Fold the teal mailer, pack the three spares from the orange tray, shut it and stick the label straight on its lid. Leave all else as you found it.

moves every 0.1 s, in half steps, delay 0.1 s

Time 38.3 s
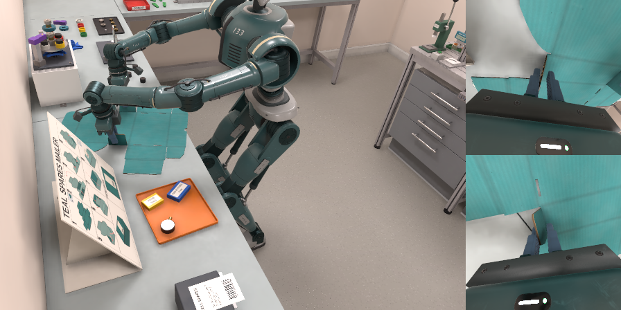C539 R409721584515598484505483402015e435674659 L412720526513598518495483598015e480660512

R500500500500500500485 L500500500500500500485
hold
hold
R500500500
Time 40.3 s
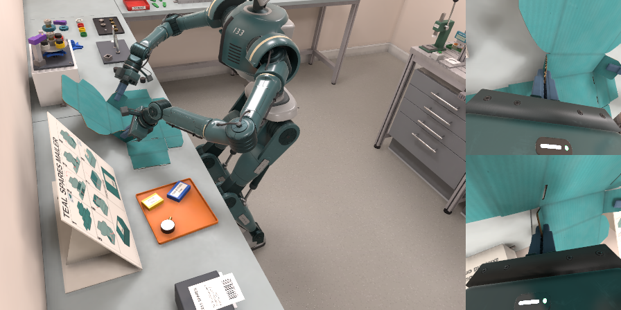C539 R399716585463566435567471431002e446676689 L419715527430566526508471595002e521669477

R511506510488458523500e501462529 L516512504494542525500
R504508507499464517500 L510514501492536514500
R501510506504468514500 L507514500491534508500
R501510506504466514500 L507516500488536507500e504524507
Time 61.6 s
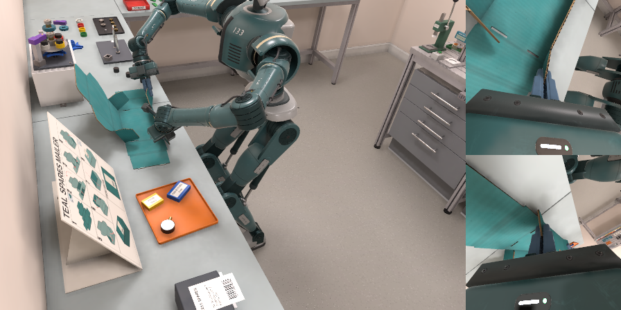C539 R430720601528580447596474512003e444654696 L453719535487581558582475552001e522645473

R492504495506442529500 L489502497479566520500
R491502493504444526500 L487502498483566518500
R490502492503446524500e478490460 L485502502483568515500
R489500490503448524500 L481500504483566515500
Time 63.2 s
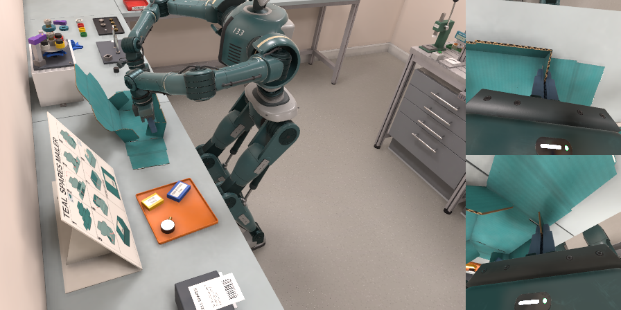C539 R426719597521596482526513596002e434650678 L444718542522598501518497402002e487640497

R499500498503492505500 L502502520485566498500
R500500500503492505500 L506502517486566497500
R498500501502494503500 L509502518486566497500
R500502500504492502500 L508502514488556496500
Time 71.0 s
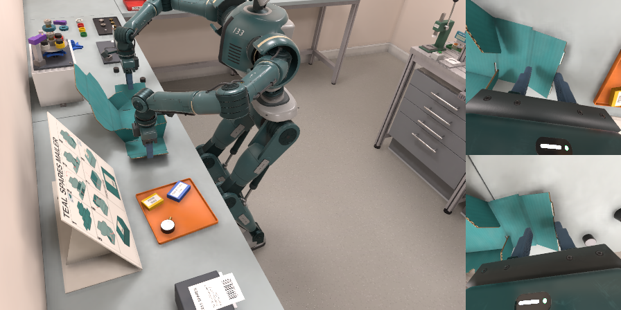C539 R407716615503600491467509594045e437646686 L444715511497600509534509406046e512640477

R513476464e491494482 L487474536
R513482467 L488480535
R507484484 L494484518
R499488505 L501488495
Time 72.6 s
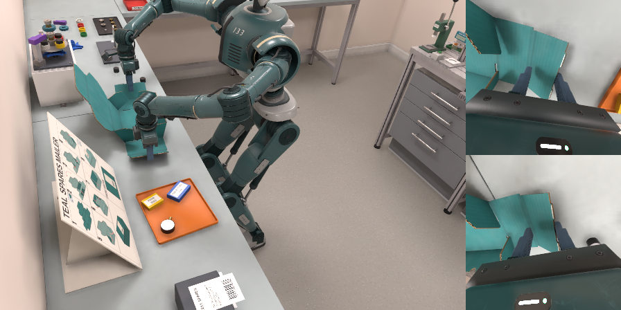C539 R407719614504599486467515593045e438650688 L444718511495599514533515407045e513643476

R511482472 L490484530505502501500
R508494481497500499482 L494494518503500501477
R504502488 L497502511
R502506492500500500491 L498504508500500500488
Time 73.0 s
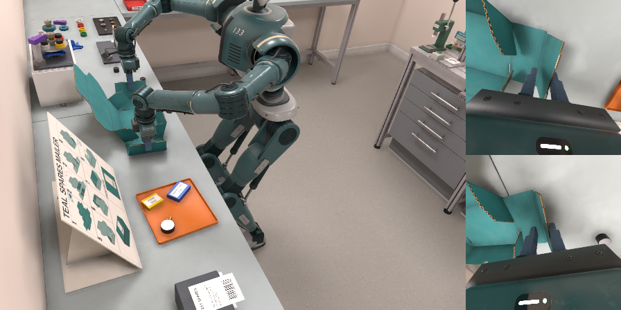C539 R409716609506598483467517593023e437649686 L442715516494599516533517407022e511641477

R501510495 L499510505
R502516496 L498514504
hold
R500504500 L501504502
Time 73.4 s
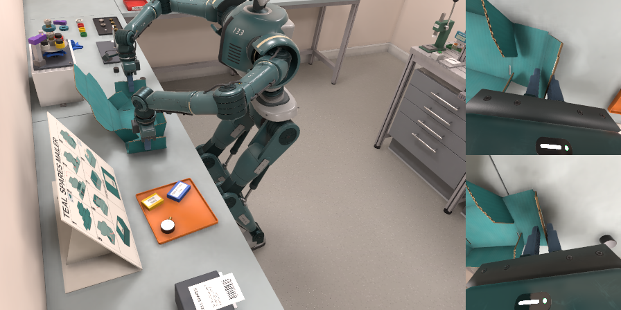C539 R410718608506599484467517593015e436650685 L441718517494599516533517407015e510642478

R500500500500500500484 L501502502500500500485
L500502500
hold
hold
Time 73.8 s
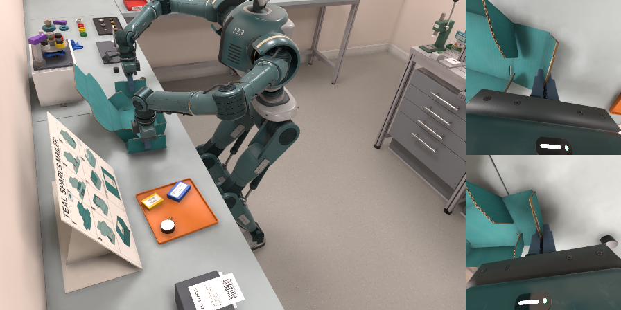C539 R410718608506598483467518593002e436650685 L441718517494598516533517407002e510643478

hold
hold
R503466486512500504500e488474477 L496466512491500496500
R510434470521498508500 L489434528480502494500
R517426450521498508500 L482426548477502493500
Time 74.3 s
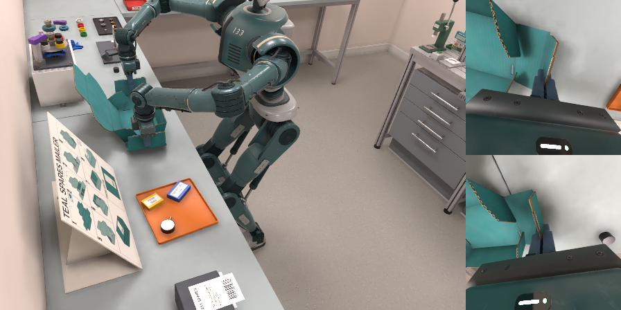C539 R410714606504599489467512594002e436648683 L441713519496599512534512407002e509641479

R521442438520498506500 L477440563479502492500
R525460425519498508500 L473458575480502494500e430460566
R529476420513498506500 L471474580486502497500
R528496422496498498500 L473496579504502502500
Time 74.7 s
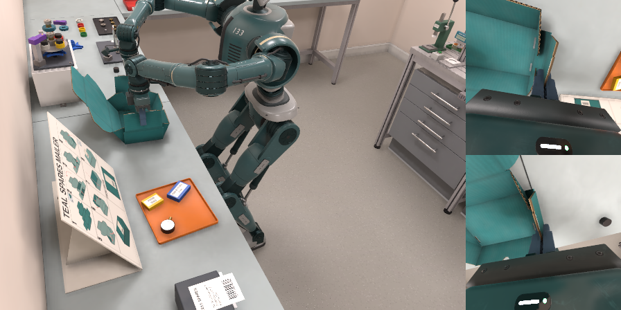C539 R416702591498600505467494594002e430639661 L435701534502600495534494406002e493631493

R524510434482500494500 L477510567518502506500
R511510472497500499500 L490504530504502502500
R497500507520498506500 L501494495480502494500
R490496530532498511500 L509490472468502489500
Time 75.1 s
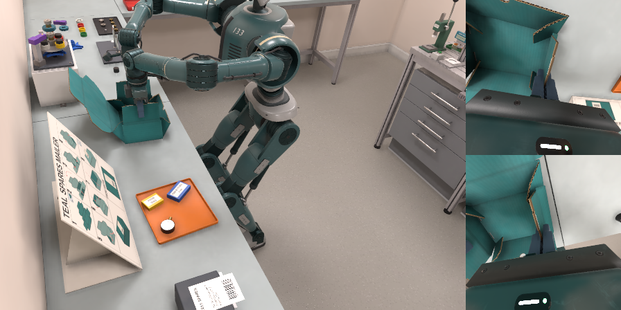C539 R418702583498600504467495594002e430640656 L433702541502600496534495406002e489632497

R487500540535500512500 L511494461465502488500
R481512554530500510500 L517508447469502491500
R479520562520498506500e500494516 L519518439480500494500
R484516547493498497500 L516514453507500503500
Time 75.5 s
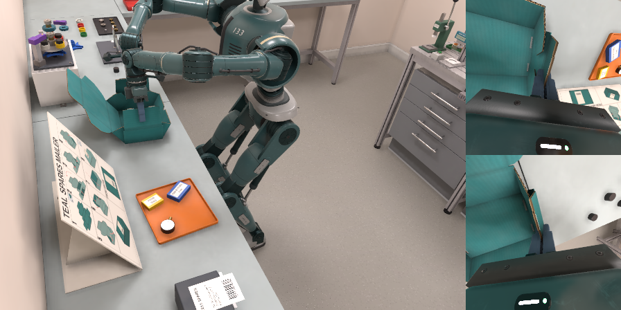C539 R415703593491596527468472591002e430637651 L436703532510596473532471410002e486629502

R492504526467500487500 L510504473533500513500
R496498516456500485500 L507498484545500517500e568514427
R495500515453500484500 L504500488547500516500e571522432
R495502515452500482500 L504504488549500515500e571530439
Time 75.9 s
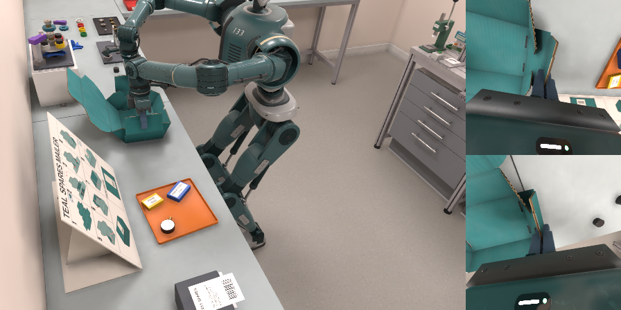C539 R413705599500600498467502594002e432641672 L438704526499600502534502406002e500633486

R496502512456500485500 L505504490546500514500
R497502507472500491500 L503502493527500510500
L501500497509500504500
R498500501
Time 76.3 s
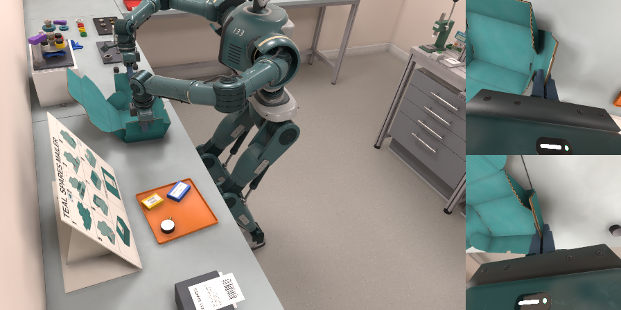C539 R412705601508597477468525591002e435645683 L439704524492597523533524409002e509637479

hold
hold
L502500499499502498528
hold
L500500500
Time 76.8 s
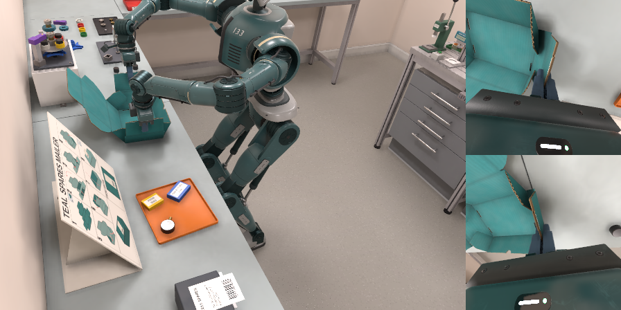C539 R412705601508597477468524592002e436645683 L439704524492597523532524409011e509638479

hold
hold
hold
L501486497
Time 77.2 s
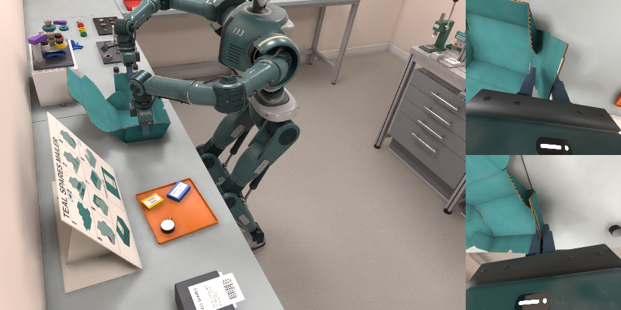C539 R412705601508597477468524592002e436645683 L439704524492597523532524408030e509638479

L502460492
L503444486
L505440485
L497440490498504501503
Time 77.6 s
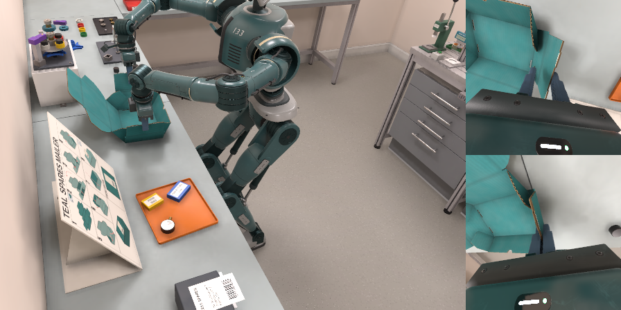C539 R412705601508597477468524592002e436645683 L439696522492597523532524408030e512634478

L481444500498512501500
R500500500 L460466508496518500500
L441504514496520500500
L436538518496520500500
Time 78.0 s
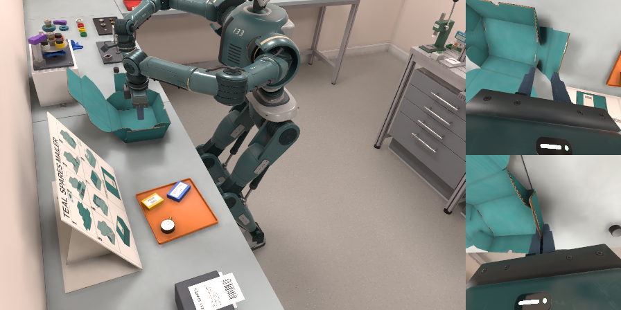C539 R412705601508597477468524592002e436645683 L434686522494597521523522405033e505632483

L441556514497520502500
L453566512497520502500e453526535
L467576511497520502500
L477572509497516502500
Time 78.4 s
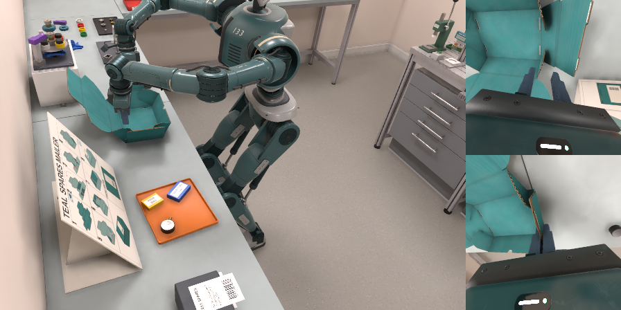C539 R412705601508597477468524592002e436645683 L423697525496598520510520403033e496636489

L491556508
L497542507
L500540507
L499530505
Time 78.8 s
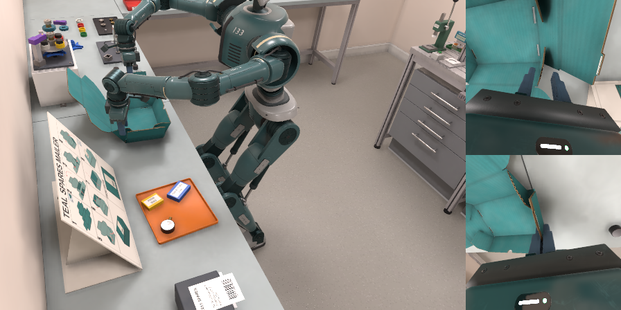C539 R412705601508597477468524592002e436645683 L420711527497598519503519402033e491643493

L499514503
hold
hold
R500500500500500500528 L500500500500502500467
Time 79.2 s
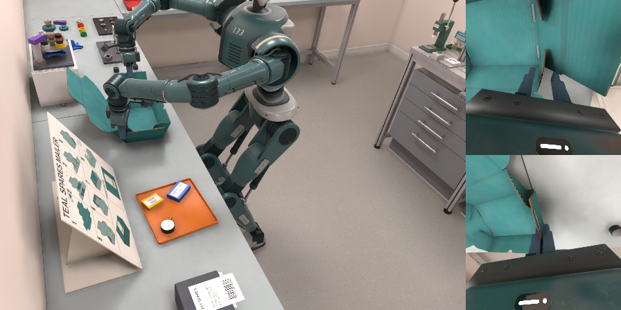C539 R412705601508597477468524592002e436645683 L420713528497598519503519402033e491644493

hold
hold
hold
hold
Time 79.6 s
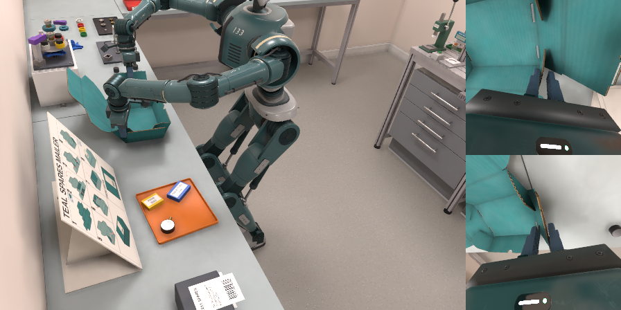C539 R412705601508597477468524592025e436645683 L420713528497598519502519402011e491644493

hold
hold
hold
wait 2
R499474505
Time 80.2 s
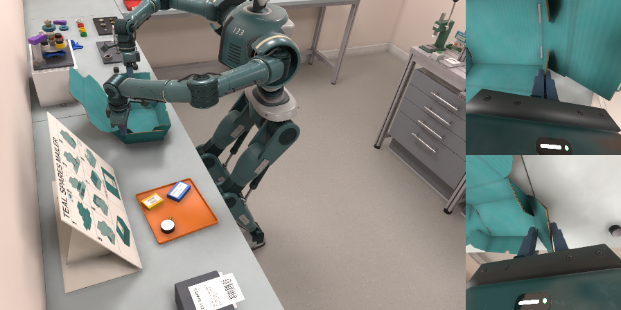C539 R412705601508597477468524592030e436645683 L420713528497598519502519402002e491644493

R496448512 L502502499498498501500
R495438515 L505502504491488508500
R497440514501502497540 L507502508482480513500
R501450509498518485540 L509504511481478516500
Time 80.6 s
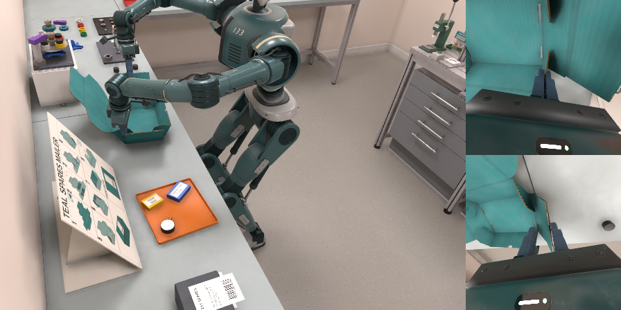C539 R412696603508597477468524592030e436642685 L420713528494598516505516402002e492643492

R504462507493536474540 L509504511481478516500
R511482514492544467540 L509504511483476518500e501474502
R519498524491544466540 L509506511484476516500e497476507
R521506527491544466540e523512542 L509506511485480518500
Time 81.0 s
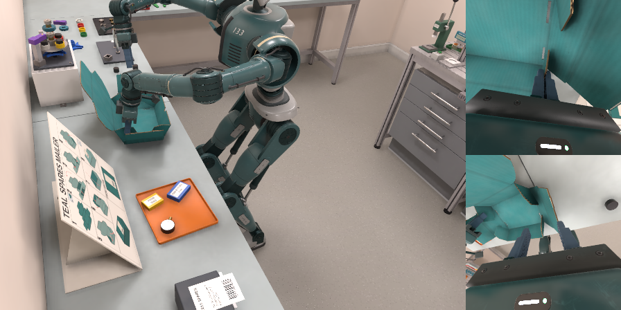C539 R413688605518594470493531595059e438641688 L422713531479598500522505403002e493638491

R521510527492544467540e526508543 L511508510487484522500
R521512527492544467500 L512508509488490526500
R518510526492544467500 L513510506488498526500
R516510527491544466500 L508510502485502514500
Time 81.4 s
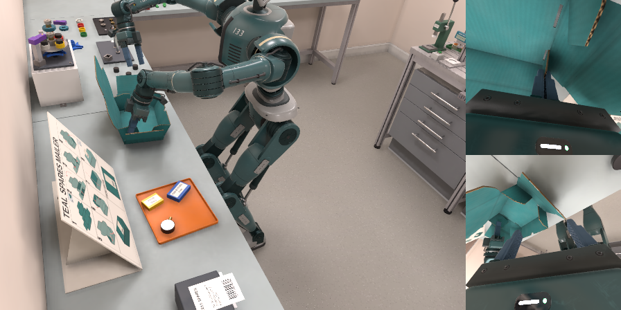C539 R417690611528586457533534588095e444643698 L424714533462592487534500406002e494635491

R516512527491544466500 L503508501484502500500
R516512527492544467500 L502508499
R515510526492544467500
R515510526492544467500
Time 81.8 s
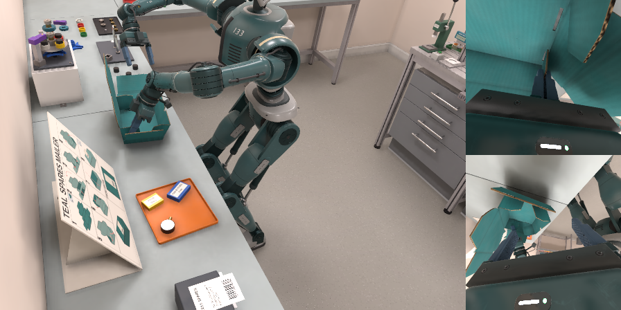C539 R421692617531575441567526569108e452647707 L425715533456588481534497406002e493635492

R514510527491544466500
R514510527491542466500 L503506498491500493500
R511510526493540469500
R507506515496526481500
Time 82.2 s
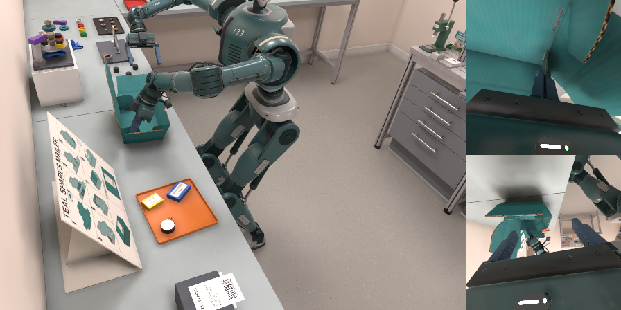C539 R424694623527563427591509541108e462648716 L425715533456588481534497406002e493635492

hold
R500500500
hold
hold
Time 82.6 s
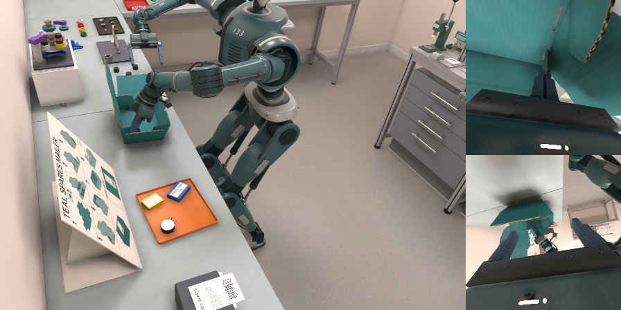C539 R425695625523560423595502530108e466648719 L425715533456588481534497406002e493635492

R506538506499502498500
R513572506499504498500
R519580489497504499500
R522560466500504500500
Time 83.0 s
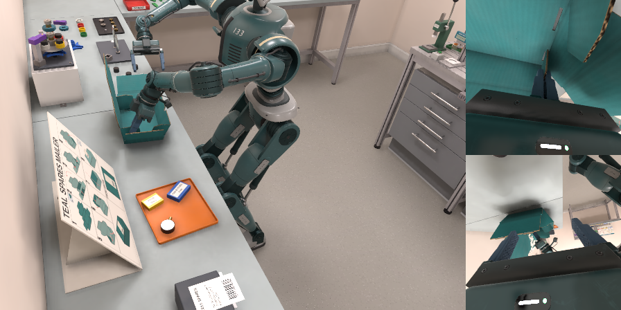C539 R427705626522559422596502529108e466649719 L425715533456588481534496406002e493635492

R519516458512506504500e485498490
R516472457523506512500e486482492
R514454454525506518500
R515460451522508522500
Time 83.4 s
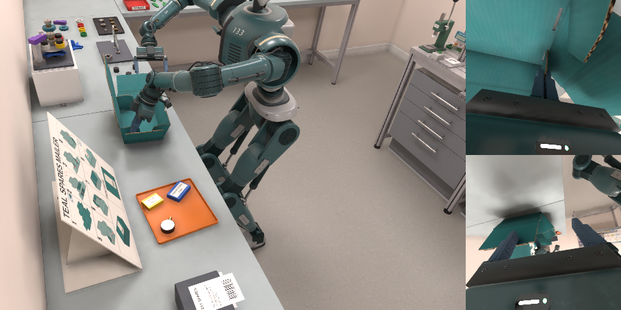C539 R431706617516568428597505525108e463649717 L425715533456588481534496406002e493635492

R514478450511512526500
R512496451497512530500
R506510456486510532500
R504518465482508532500
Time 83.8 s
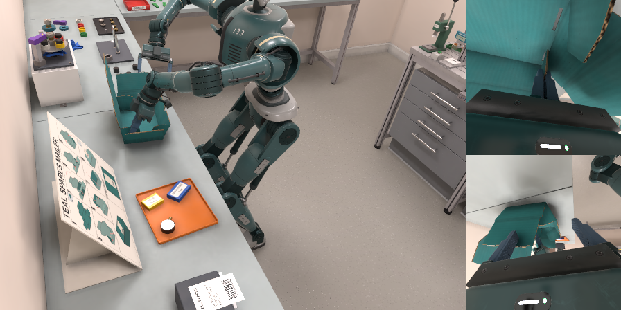C539 R434702606495572431596524518108e459647714 L425715533456588481534496406002e493635492

R505520466480510526500
R508520463480512517500
R507518458480512514493e491554485
R509514453486510511500
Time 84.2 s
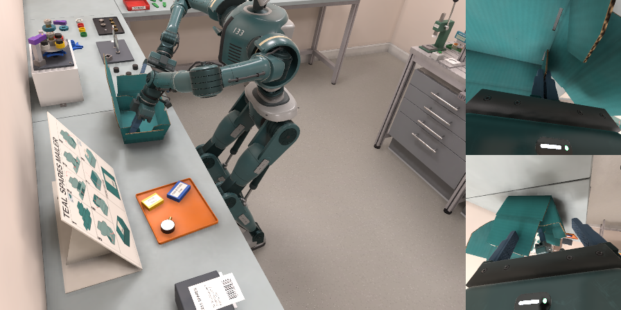C539 R436707598478560423591541506108e458652713 L425715533456588481534496406002e493635492

R507510449492510507484
R499504456501506506500
R493502474510502505485
R491502482513498506500
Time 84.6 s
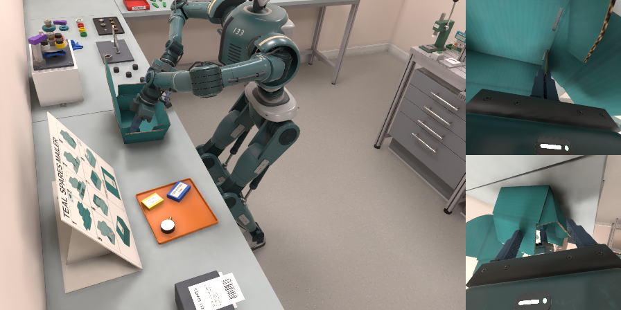C539 R437708588471556422589546500085e453664706 L425715533456588481534496406002e493635492

R494504483513496506485
R492504484513494506500
R493504485515492505486
R492506486519490505500
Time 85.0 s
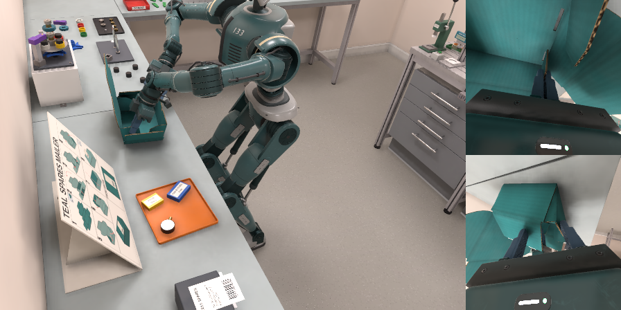C539 R435708585470563428586550508058e447663699 L425715533456588480535496406002e493635492

R493508485523486503491
R491508489525480499500
R493510492529474494497e467454461
R492514495532480488500e466454455
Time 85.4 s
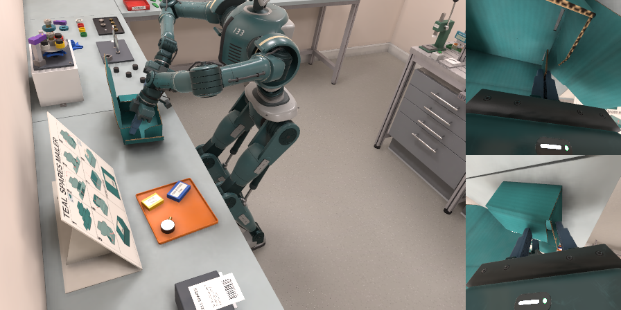C539 R434709583480575437584547529046e441657691 L425715533456588480535496406002e493635492

R495516499534490482497
R496520500535500481500
R497522502535506481500
R497524507536510483500
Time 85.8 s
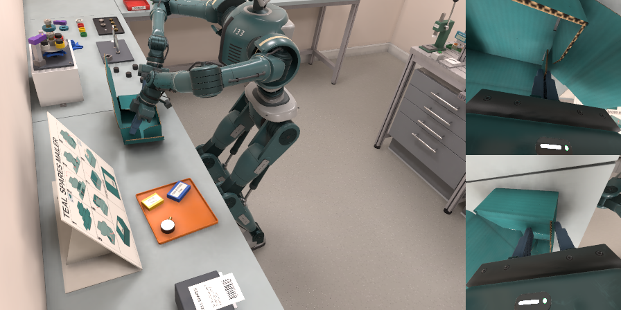C539 R434712582492590457588527540043e434651680 L425715533456588480535496406002e493635492

R496526512537510487510
R496522516525492499500
R500516519513472511515
R499510522508462516500
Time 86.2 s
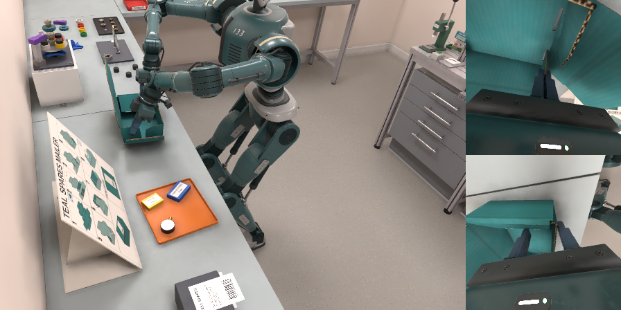C539 R434716584495596473587517546058e432650672 L425715533456588481534496406002e493635492

R498508520506458517509
R495508519507456519500e502486511
R492506519507456519507
R490506518507458519500 L501506497
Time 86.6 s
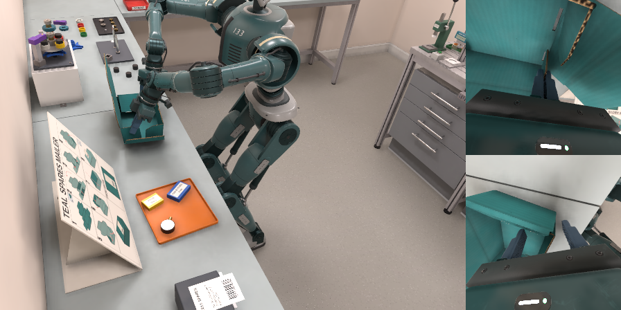C539 R433717588489596475565526572076e433648674 L425715533456588481534496406002e493635492

R487506517508460521500
R488506514509460523500
R487502510509460523495
R486500504510462524500
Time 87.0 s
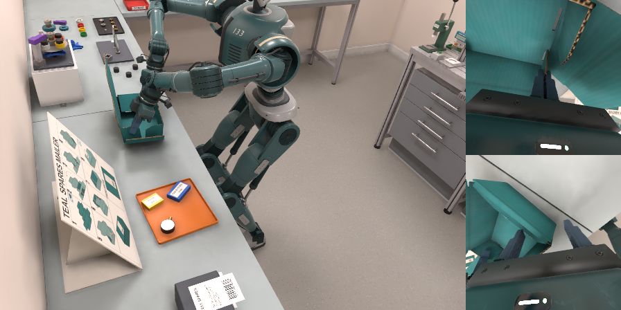C539 R431718591481595476534530589079e433646676 L425715533456588481534497406002e493635492

R484500500509464527492
R482500497511464526500
R483500499514464524489e496480477
R484498493518464522500e493478469
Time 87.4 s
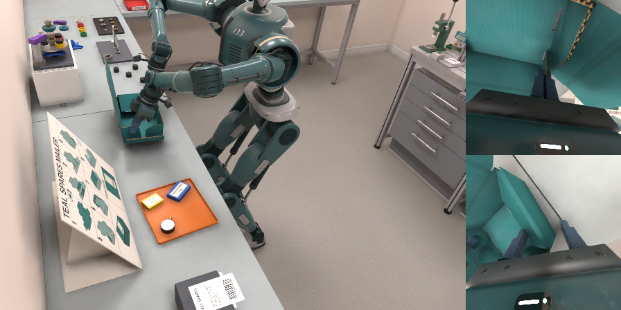C539 R427717590470592476502526597064e433644675 L425715533456588481534496406002e493635492

R488500491520466518486
R491500489519470516500
R491500489517474513500
R495500491511482507500
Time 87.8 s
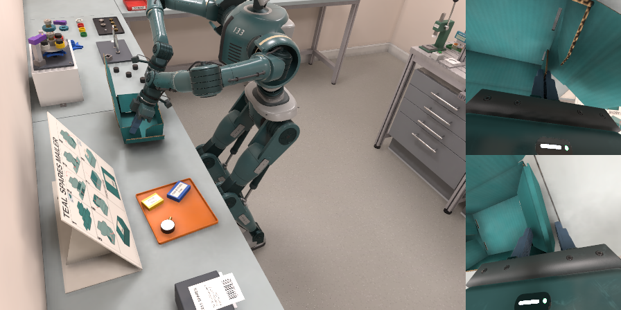C539 R425716588462590480475511596045e431640669 L425715534456588481534497406002e493635492

hold
hold
R499514494504500507495
R498524489510500513500
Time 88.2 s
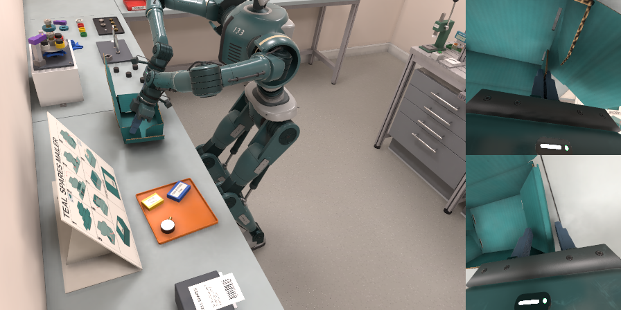C539 R425717588461590481470507595046e431639666 L425715534456588481534497406002e493635492

R499522494518500515500
R498510504524500516500
R496504509525498515500
R496502512526498512490
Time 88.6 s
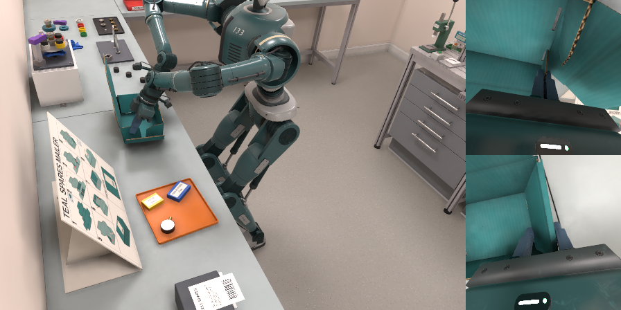C539 R424720587450586495469487594041e430640654 L425715534456588481534497406002e493635492

R495502515517500509490
R495502515507500503490
R496502512
hold
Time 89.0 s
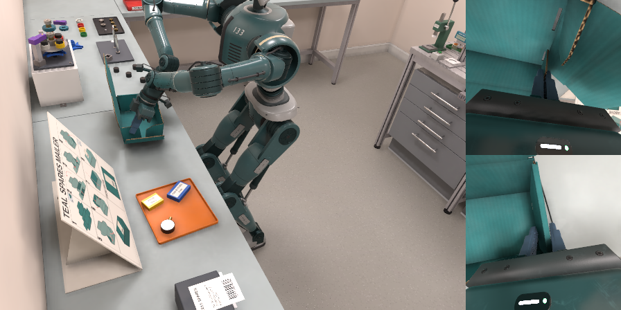C539 R423720590447585501470480593024e430639652 L425715534456588481534497406002e493635492

R499502503502502499497
R499502503502502499490
R499502503502500499490
R500502500503500501491
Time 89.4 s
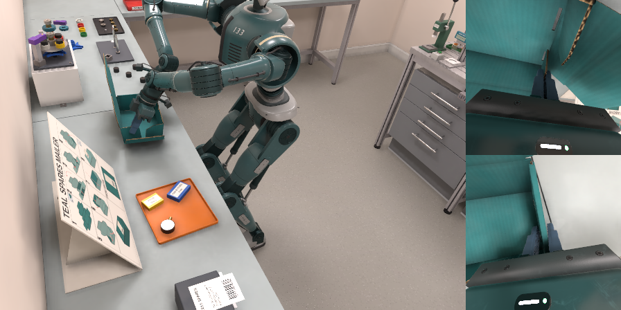C539 R423720590447585500470481593017e430639653 L425715533456588481534496406002e493635492

R499502503503500501492
R498502501503500501492
R498502501497502499500
R497502499488502496500
